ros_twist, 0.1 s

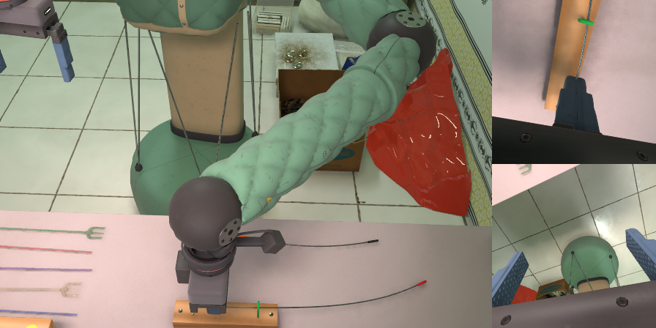R 726 -19 267, 0 0 -100, 0 -100 0, 110. L 963 334 60, 0 1 -100, 99 16 0, 0. Camera 1342 461 742, -70 -15 -70, -21 98 0

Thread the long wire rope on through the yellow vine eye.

right_twist: {linear: {x: 0.000, y: 0.000, z: 0.000}, angular: {x: 0.00, y: 0.00, z: 0.00}}
right_gripper: {position: 0.110}
left_twist: {linear: {x: 0.000, y: -0.015, z: 0.000}, angular: {x: 0.00, y: 0.00, z: 0.00}}
left_gripper: {position: 0.000}
